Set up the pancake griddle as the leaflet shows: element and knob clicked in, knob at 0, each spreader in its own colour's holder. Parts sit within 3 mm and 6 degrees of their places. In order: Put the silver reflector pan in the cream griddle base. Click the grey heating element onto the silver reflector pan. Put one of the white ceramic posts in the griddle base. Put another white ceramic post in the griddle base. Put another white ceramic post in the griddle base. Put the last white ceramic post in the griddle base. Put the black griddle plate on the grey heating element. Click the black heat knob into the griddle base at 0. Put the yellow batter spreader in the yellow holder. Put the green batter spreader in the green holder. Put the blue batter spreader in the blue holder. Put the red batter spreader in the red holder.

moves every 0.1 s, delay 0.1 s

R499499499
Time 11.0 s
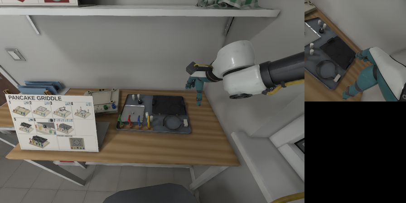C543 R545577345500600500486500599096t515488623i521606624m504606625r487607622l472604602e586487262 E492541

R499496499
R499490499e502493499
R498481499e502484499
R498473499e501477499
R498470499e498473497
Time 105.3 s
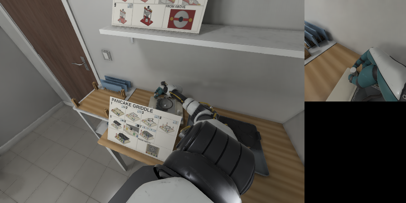C546 R505659424435576497497501600009t516529624i516562625m507545562r490543556l478542551e558602324 E451546

Rt499495500i500507500m500499505r500499505l500499504
Rt499499500i500502500m499500506r500499503l501498504
Rm499500506r499501505l501499504
Rm500500506l501499504
R503494499m500500502r500501503
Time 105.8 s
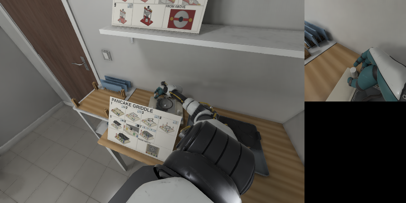C546 R505660424435576497497502600021t515522624i515572625m506544570r490541561l479539557e558602324 E451546

R509487499m500500502r500500502
R514478499500499500500
R516472497500498500500r500499501
R510472491500494501500r500499501
R498476483500489502500
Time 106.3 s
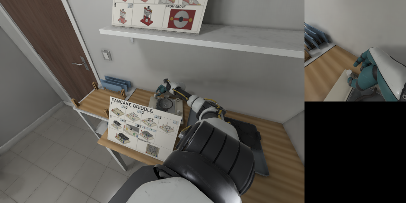C546 R510653424434575496496501600020t515522624i515572625m506543574r490541565l479539559e564595325 E451546

R488483477500486503500
R483490475500486503500
R482496476499487503500
R484499479499488503500
R489499486500492503500
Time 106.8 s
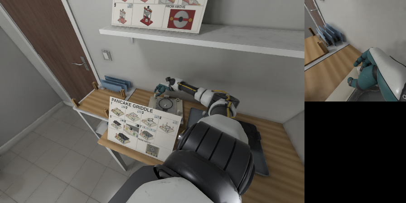C546 R505646413434573482475501597020t515522624i515572625m506543574r490540566l479539559e571585326 E451546

R495498493
R498498497
hold
hold
B498499498
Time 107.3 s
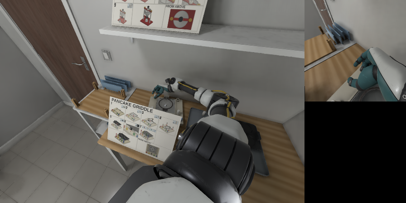C546 R503646410433571477468500595020t515522624i515572625m506543574r490540566l479539559e571586326 E451546

B493496491
B485493481
B476489471
B469486463
B464484456
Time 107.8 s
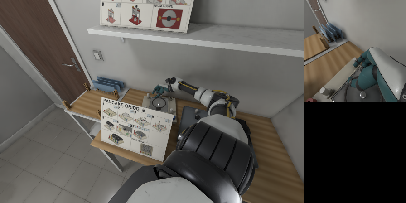C546 R504646409433571477468501595020t515522624i515572625m506543574r490540566l479539559e570586327 E451546

R502497497 B462483453
B460482451
B460483451
B463484454
B468486460
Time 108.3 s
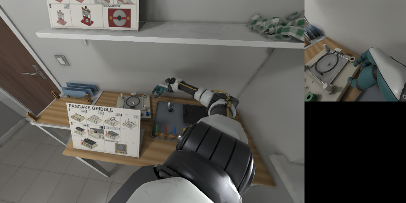C546 R502646409433571477468500595020t515522624i515572625m506543574r490540566l479539559e567586328 E451546

B474488467
B481491476
B489495487
hold
hold
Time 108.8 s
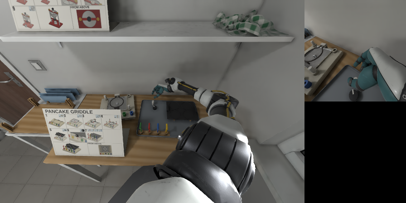C546 R501646410433571477468500595020t515522624i515572625m506543574r490540566l479539559e569586327 E451546

hold
hold
hold
R509501501
R517505504
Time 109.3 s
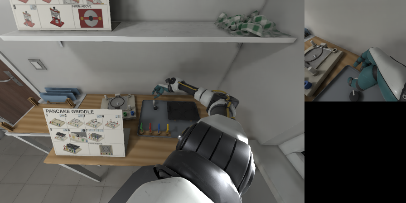C546 R503646410433571477468500595020t515522624i515572625m506543574r490540566l479539559e571586326 E451546

R525510508
R525513509
R513517504
R498517498
R493511496
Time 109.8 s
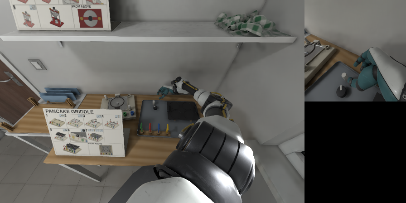C546 R512653413433570477468500595020t515522624i515572625m506543574r490540566l479539559e567589327 E451546

R496503497
hold
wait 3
R500498499
hold
hold
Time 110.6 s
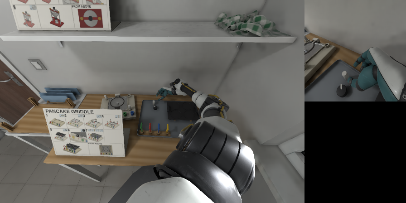C546 R511656413433571477468500595020t515522624i515572625m506543574r490540566l479539559e565592327 E451546

hold
R495503497
R489509495501501500500
R484513493
R484514493
R485512494
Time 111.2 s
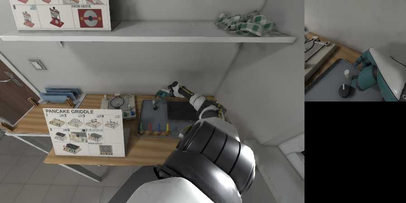C546 R507660411433571478469500595020t515522624i515572625m506543574r490540566l479539559e563595326 E451546

R487511495
R490507496
R493504497
R497501497
hold
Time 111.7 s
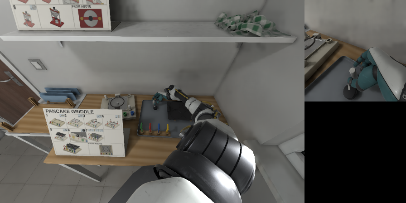C546 R502665410433571478469500595020t515522624i515572625m506543574r490540566l479539559e559600325 E451546

hold
hold
Rt500504500i500495500
hold
R499498499t500504500i500494500
Rt500504500i500494500
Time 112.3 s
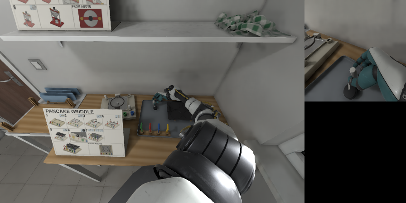C546 R502666410433571478469500595015t515525624i515568626m506543574r490540566l479539559e559601325 E451546

Ri500494500
Rt500503500i501494500
Rt500504500i501494500
Ri501494500
Rt499500500i500498499
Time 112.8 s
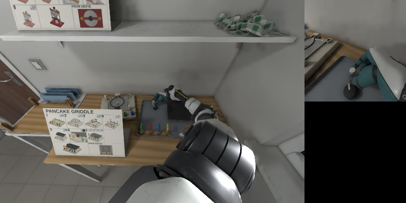C546 R502666410433571478469500595007t515530624i516560626m506543574r490540566l479539559e558601325 E451546

Rt500505499i501494498r500500499
Rt501510497i501490496m500500497r500500497l500501498
Rt502514496i502488496l501500497
Rt501513496m500500497r500500497l501500497
Ri502487496m500500497r500500497l501501497
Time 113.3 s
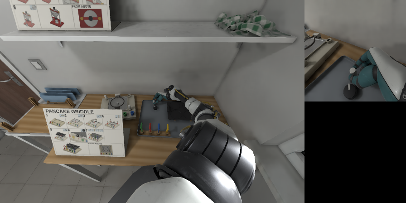C546 R502666410433571478469500595005t515531624i516558625m506543571r490540563l479539557e558601325 E451546

R500494498m500500497r500500497l500500498
R500489498m500500497r500500497l500500498
R499481499m500500497r500501497l500500498
R496475499
R489472502500501500500m500500497r500501498l500501498
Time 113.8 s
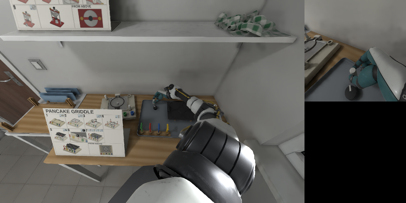C546 R502661410433571479469499595005t515531624i516558626m506544567r490541559l479539553e561599324 E451546

R477472505500502500500
R465475509500504500500
R456478511500506500500t502513496m500501498r500501499l500501499
R452481513500508501500
R449483513500509501500
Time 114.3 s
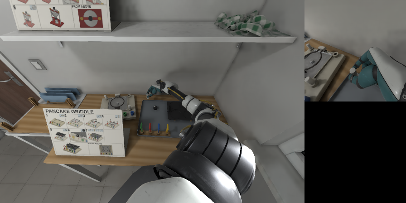C546 R487649415432571483475500597005t515531624i516558626m506544564r490542557l478541551e559600325 E451546

R449486513501511500500r499501499l500501500
R448489513501512500500
R450493514501513500500
R450497515501513500500
R455502514501512499500
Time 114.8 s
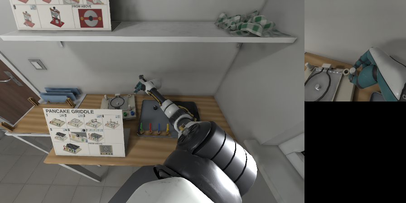C546 R462644423429570497495499600005t515531624i516558626m506545563r490543556l478542551e533611325 E451546

R464508513500510499500
R477514509500507499500
R491520503
R499518499
R502508498
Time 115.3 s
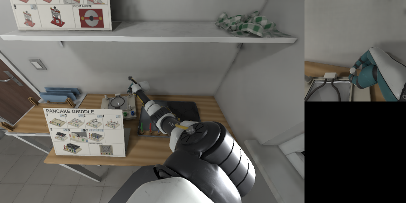C546 R449651428430571505506500600005t515531624i516558626m506545563r490543556l478542551e511609326 E451546

hold
R501499498
hold
hold
hold
